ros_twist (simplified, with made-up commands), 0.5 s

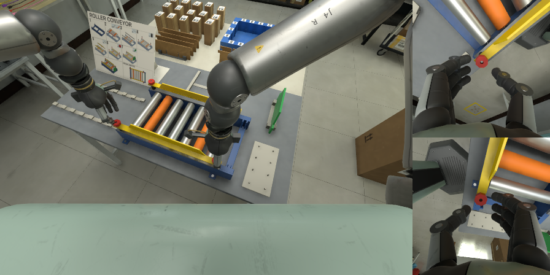R 343 -33 176, 0 -1 -100, 100 -5 0, 39, tips 0 -29 145, 23 27 147, 0 28 147, -23 27 146. L 508 374 176, 1 0 -100, -93 -37 0, 39, tips 0 29 145, 23 -27 147, 0 -28 147, -23 -28 147. Base. Head 0 60. Camera 121 3 678, 50 0 -87, 0 -100 0

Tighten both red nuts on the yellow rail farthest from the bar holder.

right_twist: {linear: {x: -0.003, y: 0.005, z: -0.018}, angular: {x: -0.01, y: 0.00, z: 0.03}}
right_gripper: {position: 0.039}
right_thumb: {thumb_x: 0.000, thumb_y: 0.000, thumb_z: 0.000}
right_index: {index_x: 0.000, index_y: 0.000, index_z: 0.000}
right_middle: {middle_x: 0.000, middle_y: 0.000, middle_z: 0.000}
right_ring: {ring_x: 0.000, ring_y: 0.000, ring_z: 0.000}
left_twist: {linear: {x: -0.001, y: 0.005, z: -0.017}, angular: {x: -0.01, y: 0.00, z: 0.03}}
left_gripper: {position: 0.039}
left_thumb: {thumb_x: 0.000, thumb_y: 0.000, thumb_z: 0.000}
left_index: {index_x: 0.000, index_y: 0.000, index_z: 0.000}
left_middle: {middle_x: 0.000, middle_y: 0.000, middle_z: 0.000}
left_ring: {ring_x: 0.000, ring_y: 0.000, ring_z: 0.000}
cmd_vel: {linear: {x: 0.000, y: 0.000}, angular: {z: 0.000}}
head: {pan: 0.00, tilt: 0.00}
